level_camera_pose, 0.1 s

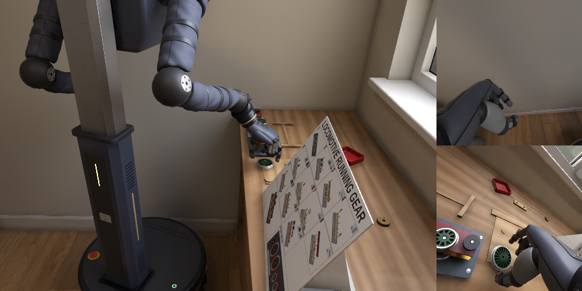R 163 621 1041, 0 100 0, 96 0 -26, 46, tips 15 5 125, 15 88 126, 7 44 74, -10 40 66, -22 39 60. L -517 669 1418, 0 100 0, 38 0 -92, 10, tips 15 -29 124, 15 -64 126, 6 -44 74, -10 -40 66, -22 -39 59. Base. Camera 1418, 0 49 87, 100 -1 0
R541655510500600500596500474046t500500500i500500500m500500500r500500500l500500500 L371667604500600500538500408010t500500500i500500500m500500500r500500500l500500500 B500500500

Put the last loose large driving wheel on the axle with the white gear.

R541659510500600500596500474046r500499500 Li500500499m500500499
